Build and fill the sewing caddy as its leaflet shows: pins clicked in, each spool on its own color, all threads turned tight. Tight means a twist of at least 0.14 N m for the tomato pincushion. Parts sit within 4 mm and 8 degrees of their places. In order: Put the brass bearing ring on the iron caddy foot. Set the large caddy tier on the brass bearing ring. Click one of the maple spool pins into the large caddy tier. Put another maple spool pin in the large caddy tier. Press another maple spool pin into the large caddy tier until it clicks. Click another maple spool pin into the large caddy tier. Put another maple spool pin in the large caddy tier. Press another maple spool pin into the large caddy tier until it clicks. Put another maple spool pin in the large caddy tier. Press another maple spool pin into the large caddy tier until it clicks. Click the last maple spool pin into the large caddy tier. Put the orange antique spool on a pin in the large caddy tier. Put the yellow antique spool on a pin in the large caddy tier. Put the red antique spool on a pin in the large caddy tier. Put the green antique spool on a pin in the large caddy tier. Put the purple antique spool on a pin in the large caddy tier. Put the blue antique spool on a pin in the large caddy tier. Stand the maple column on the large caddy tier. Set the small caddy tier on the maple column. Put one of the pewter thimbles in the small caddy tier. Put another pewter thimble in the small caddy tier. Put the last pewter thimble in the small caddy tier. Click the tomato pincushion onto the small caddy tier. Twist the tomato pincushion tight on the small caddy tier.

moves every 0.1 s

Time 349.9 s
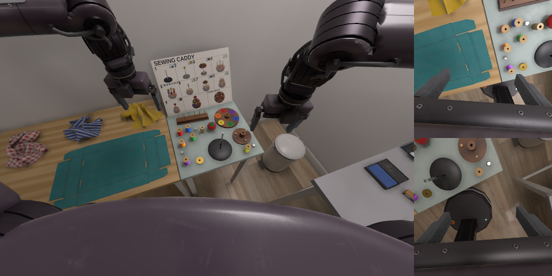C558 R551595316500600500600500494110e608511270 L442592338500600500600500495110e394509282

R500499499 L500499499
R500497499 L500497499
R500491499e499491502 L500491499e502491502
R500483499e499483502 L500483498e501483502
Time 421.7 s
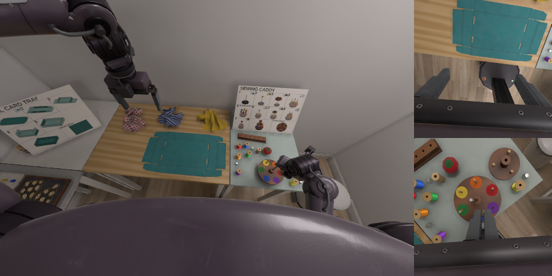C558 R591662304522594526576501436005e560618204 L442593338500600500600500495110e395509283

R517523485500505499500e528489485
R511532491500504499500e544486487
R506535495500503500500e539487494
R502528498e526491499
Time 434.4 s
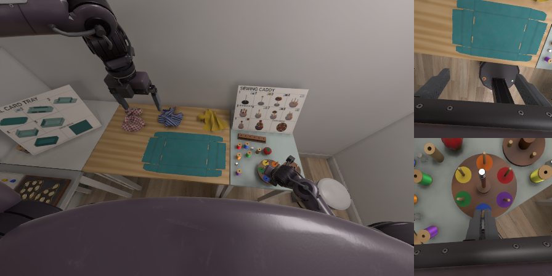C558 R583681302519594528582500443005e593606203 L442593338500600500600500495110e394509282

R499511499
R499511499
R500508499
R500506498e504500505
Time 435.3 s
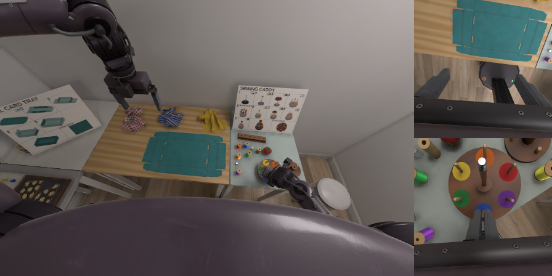C558 R582686303520594529582500443005e596605206 L442592339500600500600500495110e395509283

R500510498
hold
R500507497
hold
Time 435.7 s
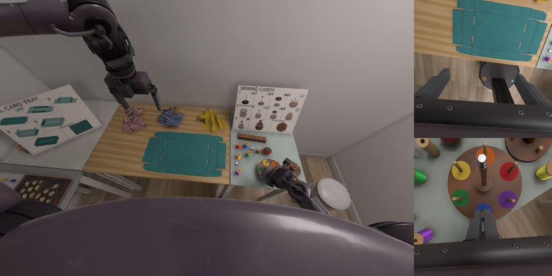C558 R582688303520594529582500443005e597605206 L442593339500600500600500495110e395509283

hold
R500505497499500501512
hold
hold
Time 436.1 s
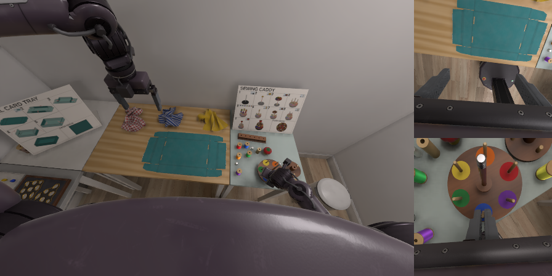C558 R582688302520594529582500443010e596605206 L442592339500600500600500495110e395509283

hold
hold
hold
R499498499
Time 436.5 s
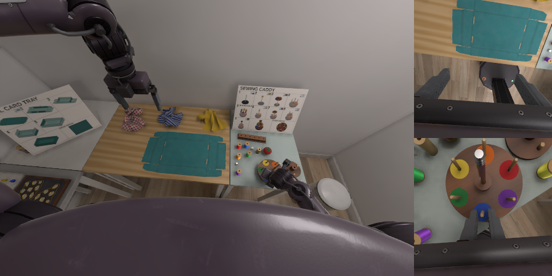C558 R582689302519594528582500443017e596605206 L442592338500600500600500495110e394509282

R499493500
R500487501
R500484500
R499483500500499500527
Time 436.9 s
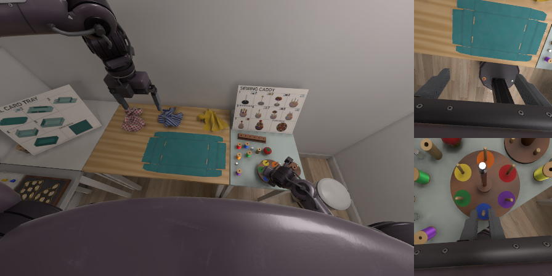C558 R582683303519594528582501443017e594605204 L442592338500600500600500495110e394509282

R493482507500498500500
R486484515499496500500
R476492525498492501500
R468501534498488501500
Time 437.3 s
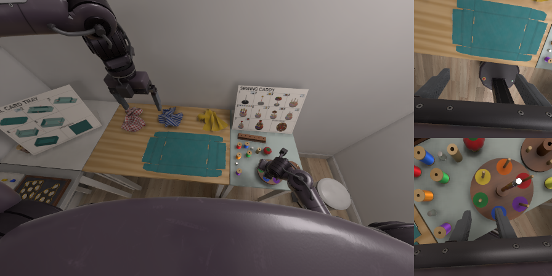C558 R574679312515595528587500451044e588611209 L442592339500600500600500495110e394509283

R465507537498486501500
R465510537497485501500
R466511536497485501500
R466510535498486501500
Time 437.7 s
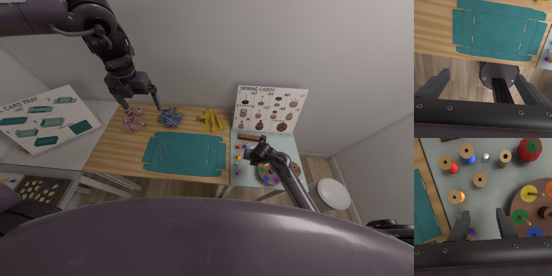C558 R559683328508596527596500473044e582619228 L442592338500600500600500495110e394509282

R469512531498488501500e490503543
R474513526499491501500
R484513517500495501500
R492511508500497501500
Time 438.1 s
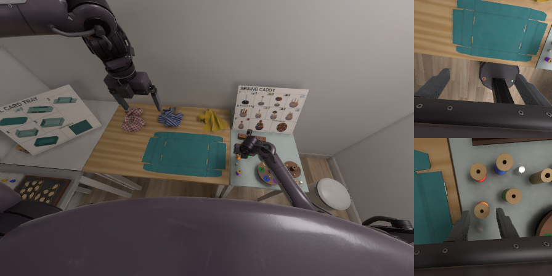C558 R549690338504597526599500484044e579619243 L442593338500600500600500495110e395509282

R497505502500499500500
hold
hold
hold
hold
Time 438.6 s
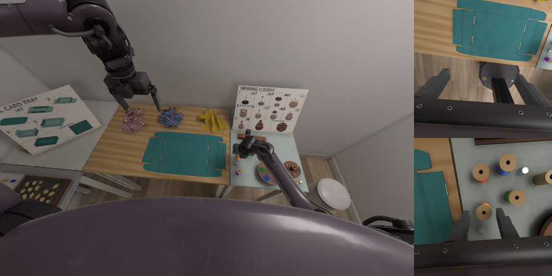C558 R549690339504597526599500484044e579619244 L442593338500600500600500495110e394509282

R501500499
hold
R502500499
hold
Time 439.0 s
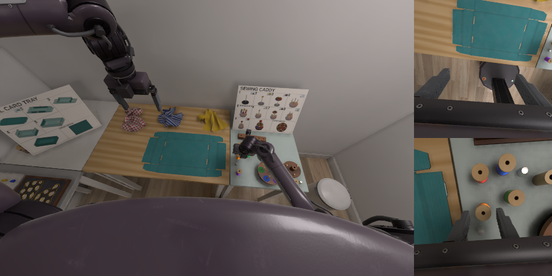C558 R549691339504597526599500484044e579619244 L442593338500600500600500495110e394509282

hold
hold
R500503499
R499507498
R500511499
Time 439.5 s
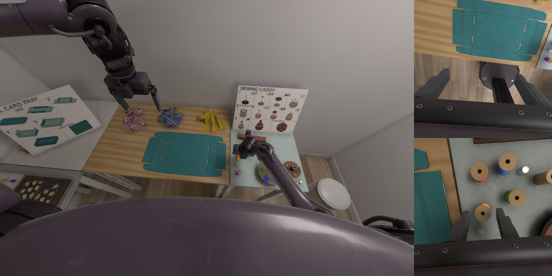C558 R549692339504597525599500484044e579619244 L442593338500600500600500495110e394509282

R500514499500500500460
R501510499500500500460
R500505499500500500460
R500501499501500500460
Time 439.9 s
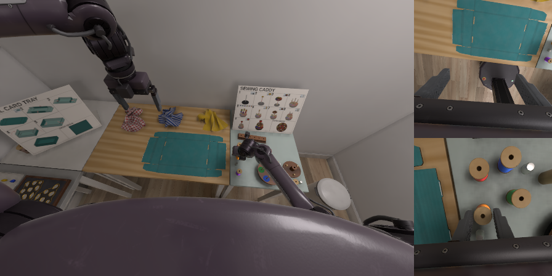C558 R549697339504597525599500484031e579619246 L442593338500600500600500495110e394509282

hold
hold
hold
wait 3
R501496499
